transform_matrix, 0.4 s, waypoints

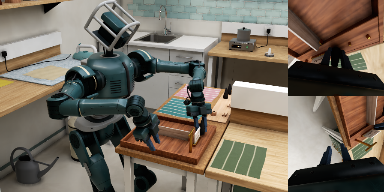R 524 -248 1004, 9 43 -90, -10 90 42, 29. L 537 90 937, 29 -17 -94, 50 86 0, 29. Base. Camera 1212 -1123 1642, -60 71 -36, 76 65 0
right matrix: -0.992 -0.097 0.085 0.524 -0.051 0.903 0.427 -0.248 -0.118 0.419 -0.900 1.004; gripper: 0.029
left matrix: -0.814 0.503 0.292 0.537 0.474 0.865 -0.168 0.090 -0.337 0.002 -0.942 0.937; gripper: 0.029
base: 0.000 0.000 0.000

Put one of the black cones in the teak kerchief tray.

right matrix: -0.992 -0.097 0.085 0.524 -0.052 0.903 0.427 -0.248 -0.118 0.419 -0.900 1.004
left matrix: -0.814 0.502 0.292 0.536 0.473 0.865 -0.169 0.090 -0.337 0.001 -0.941 0.926; gripper: 0.000
